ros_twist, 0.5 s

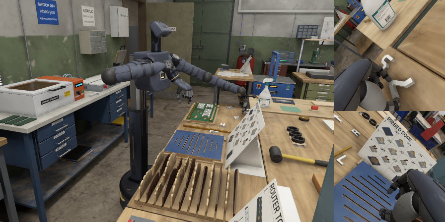R 426 -290 271, 0 0 -100, 96 29 0, 19, tips 15 23 125, 15 71 125, 6 44 74, -10 40 66, -21 39 59. L 627 501 20, 0 3 -100, -9 -100 -3, 25, tips 15 -18 124, 15 -74 125, 6 -44 75, -10 -40 66, -22 -39 59. Base. Camera 961 -1477 653, -46 83 -32, 87 49 2

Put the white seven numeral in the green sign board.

right_twist: {linear: {x: 0.000, y: 0.000, z: 0.000}, angular: {x: 0.00, y: 0.00, z: 0.00}}
right_gripper: {position: 0.020}
right_thumb: {thumb_x: 0.000, thumb_y: 0.000, thumb_z: 0.000}
right_index: {index_x: 0.000, index_y: 0.000, index_z: 0.000}
right_middle: {middle_x: 0.000, middle_y: 0.000, middle_z: 0.000}
right_ring: {ring_x: 0.000, ring_y: 0.000, ring_z: 0.000}
right_little: {little_x: 0.000, little_y: 0.000, little_z: 0.000}
left_twist: {linear: {x: 0.000, y: 0.001, z: -0.003}, angular: {x: 0.00, y: 0.00, z: 0.00}}
left_gripper: {position: 0.006}
left_thumb: {thumb_x: 0.000, thumb_y: -0.016, thumb_z: -0.002}
left_index: {index_x: 0.001, index_y: 0.017, index_z: -0.003}
left_middle: {middle_x: 0.000, middle_y: 0.000, middle_z: -0.005}
left_ring: {ring_x: 0.000, ring_y: 0.001, ring_z: -0.004}
left_little: {little_x: 0.001, little_y: 0.000, little_z: -0.004}
cmd_vel: {linear: {x: 0.000, y: 0.000}, angular: {z: 0.000}}
